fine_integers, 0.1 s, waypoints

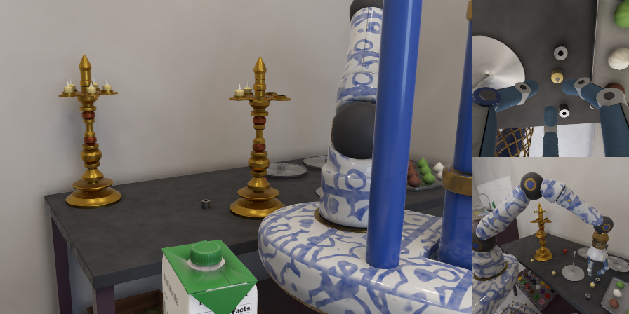R 249 -506 90, 1 1 -100, -84 -55 -1, 33, tips 0 -25 146, 21 12 147, -21 13 146. Base. Camera -339 850 443, 62 -75 -24, -77 -64 0
24944,-50572,9026,-27531,14903,-56,3337,0,-2461,14642,2141,1196,14676,-2141,1277,14626,0,0,0

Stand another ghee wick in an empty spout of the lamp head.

23870,-51522,7934,-27225,15546,-61,3329,0,-2540,14584,2168,1177,14610,-2128,1278,14631,50,-35,1
